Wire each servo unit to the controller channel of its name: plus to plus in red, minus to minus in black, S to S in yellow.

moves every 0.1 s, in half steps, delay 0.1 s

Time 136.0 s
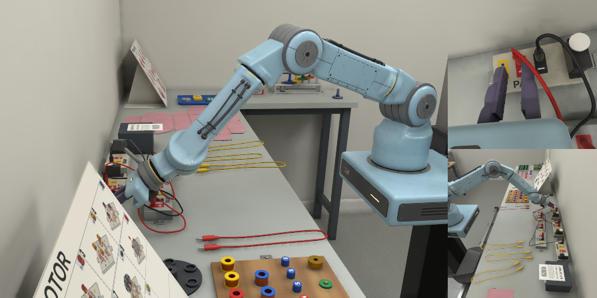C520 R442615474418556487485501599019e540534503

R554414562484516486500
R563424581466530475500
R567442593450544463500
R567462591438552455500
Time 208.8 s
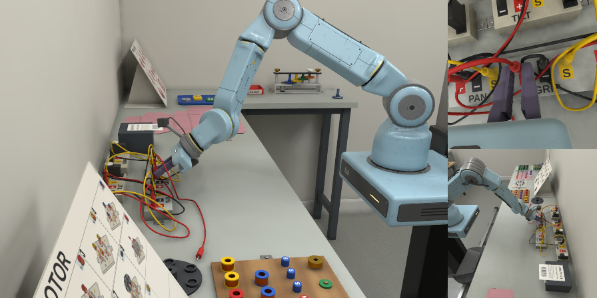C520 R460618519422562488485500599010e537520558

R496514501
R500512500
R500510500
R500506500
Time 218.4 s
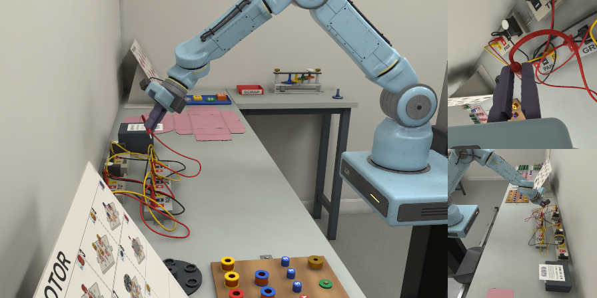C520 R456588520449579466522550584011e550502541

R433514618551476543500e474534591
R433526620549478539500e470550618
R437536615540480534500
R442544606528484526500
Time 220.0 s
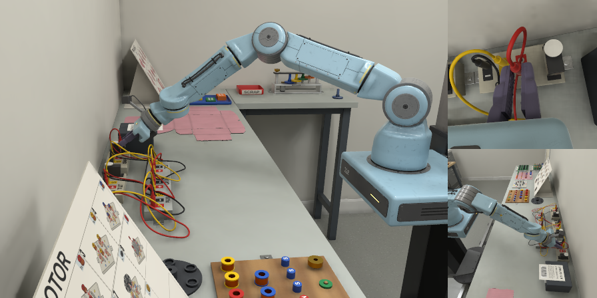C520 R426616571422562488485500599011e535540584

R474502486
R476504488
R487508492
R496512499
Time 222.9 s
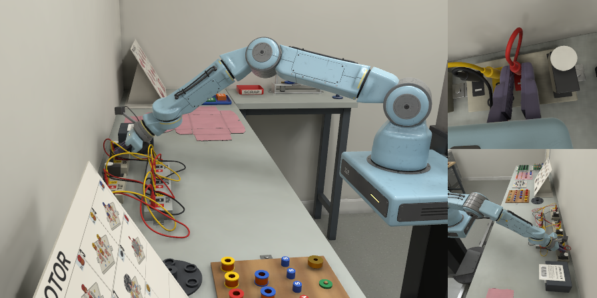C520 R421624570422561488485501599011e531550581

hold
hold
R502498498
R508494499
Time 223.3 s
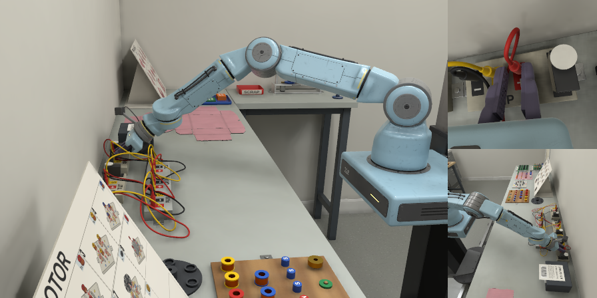C520 R421624570422561488485501599018e531550580

R516482502
R525466504
R531448507
R538432508
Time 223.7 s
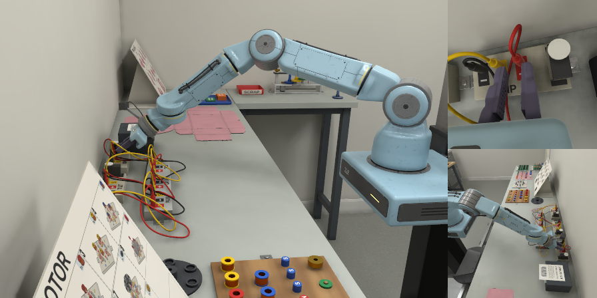C520 R425619571422561488485501599018e533545583

R544416507
R556402508
R569402512
R579410512
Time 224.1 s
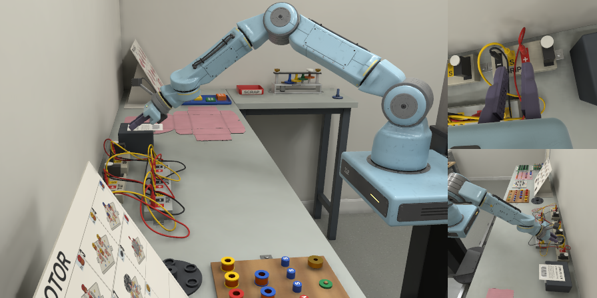C520 R436600572422561488485501599018e542527587

R583422511
R581438512
R566458510
R544476507
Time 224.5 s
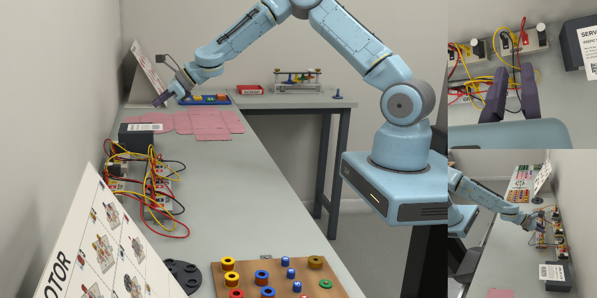C520 R451586575422561488485501599018e559509592

R521490503
R506498501
hold
R500500500
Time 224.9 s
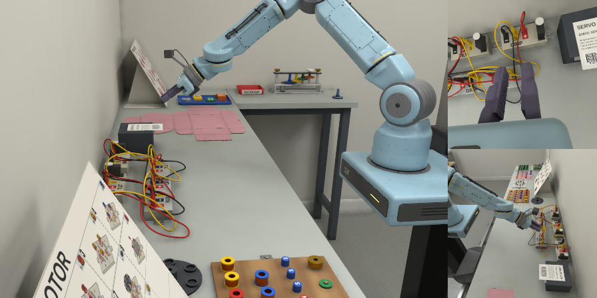C520 R457582576422561487485501599018e564505594

R500500500
hold
hold
hold
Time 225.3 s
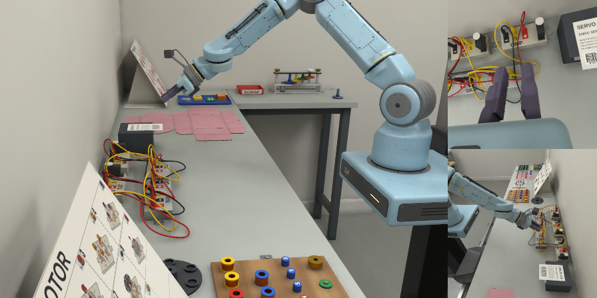C520 R457582576422561487485501599018e564505594

hold
hold
hold
hold
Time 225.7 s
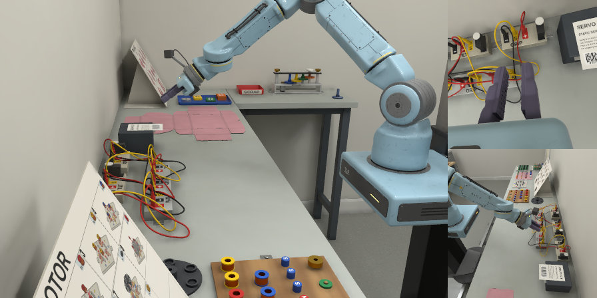C520 R457582576422561487485501599018e564505594

done
